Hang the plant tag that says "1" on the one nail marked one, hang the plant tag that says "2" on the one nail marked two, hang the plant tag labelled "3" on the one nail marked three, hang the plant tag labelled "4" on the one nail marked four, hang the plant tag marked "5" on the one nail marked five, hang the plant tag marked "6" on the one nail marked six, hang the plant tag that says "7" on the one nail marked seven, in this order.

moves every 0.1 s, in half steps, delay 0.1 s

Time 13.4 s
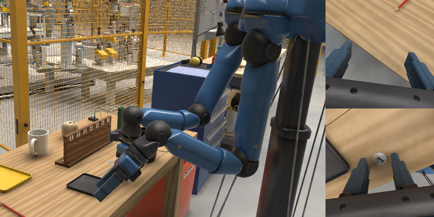C516 R482654545500600500566500575040e545604593 L466628471434571475489524597094e575615512

hold
R500510500
R500516500499498502500
R500516500
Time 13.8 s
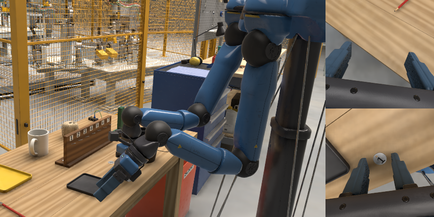C516 R481654546500600500566500575040e545604593 L466628471434571475489524597094e575615512

R500512500
R500508500
R502506501
hold
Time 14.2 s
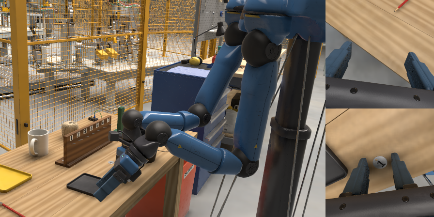C516 R481657546500600500566500575040e545604593 L466628471434571475489524597094e575615512

hold
R500506500500500500496
hold
hold
hold
